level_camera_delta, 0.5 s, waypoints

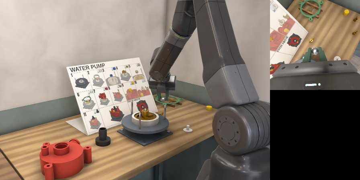R 133 359 1121, 12 86 50, 97 0 -24, 24. Base. Camera 484, 0 28 96, 100 -1 0

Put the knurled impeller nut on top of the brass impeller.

R426472401499491500476
